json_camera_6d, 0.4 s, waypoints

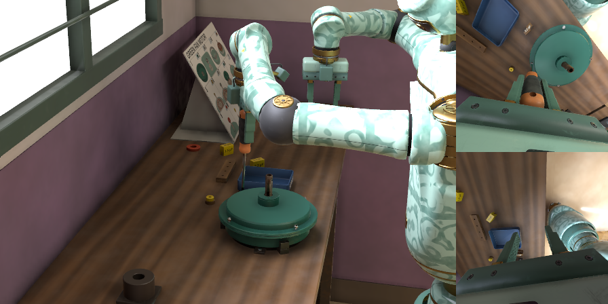R 243 -120 1952, -1 93 37, 100 3 -3, 52. L 41 -40 1719, -4 93 36, 26 36 -90, 32. Base. Camera 801, 1 -93 -37
{"right": {"position": [0.243, -0.120, 1.952], "rotation": [0.039, -0.369, 0.929, 0.999, 0.026, -0.031], "gripper": 0.052}, "left": {"position": [0.041, -0.040, 1.719], "rotation": [0.966, -0.058, 0.253, 0.256, 0.359, -0.897], "gripper": 0.032}, "base": [0.000, 0.000, 0.000]}

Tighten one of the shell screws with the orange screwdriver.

{"right": {"position": [0.243, -0.120, 1.952], "rotation": [0.039, -0.369, 0.929, 0.999, 0.026, -0.031], "gripper": 0.052}, "left": {"position": [0.040, -0.037, 1.719], "rotation": [0.744, 0.264, -0.614, -0.668, 0.250, -0.701], "gripper": 0.023}, "base": [0.000, 0.000, 0.000]}
